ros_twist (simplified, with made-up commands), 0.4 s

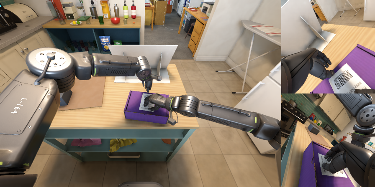R 469 -38 951, 20 41 -89, 53 71 46, 12, tips 13 27 104, 18 52 105, 4 52 105, -11 52 102, -24 54 92. L 587 -47 960, -18 -1 -98, -94 29 17, 16, tips 12 -25 105, 17 -54 105, 4 -54 105, -10 -54 102, -23 -56 92. Base. Head 0 47. Camera 134 -1 1412, 68 0 -73, 0 -100 0

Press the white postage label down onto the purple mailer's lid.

right_twist: {linear: {x: 0.003, y: -0.042, z: 0.031}, angular: {x: -0.04, y: 0.03, z: -0.02}}
right_gripper: {position: 0.026}
right_thumb: {thumb_x: 0.000, thumb_y: 0.000, thumb_z: 0.000}
right_index: {index_x: 0.000, index_y: 0.000, index_z: 0.000}
right_middle: {middle_x: 0.000, middle_y: 0.000, middle_z: 0.000}
right_ring: {ring_x: 0.000, ring_y: 0.000, ring_z: 0.000}
right_little: {little_x: 0.000, little_y: 0.000, little_z: 0.000}
left_twist: {linear: {x: -0.011, y: 0.011, z: 0.015}, angular: {x: 0.01, y: 0.09, z: 0.00}}
left_gripper: {position: 0.017}
left_thumb: {thumb_x: 0.000, thumb_y: 0.000, thumb_z: 0.000}
left_index: {index_x: 0.000, index_y: 0.000, index_z: 0.000}
left_middle: {middle_x: 0.000, middle_y: 0.000, middle_z: 0.000}
left_ring: {ring_x: 0.000, ring_y: 0.000, ring_z: 0.000}
left_little: {little_x: 0.000, little_y: 0.000, little_z: 0.000}
cmd_vel: {linear: {x: 0.000, y: 0.000}, angular: {z: 0.000}}
head: {pan: 0.00, tilt: 0.00}
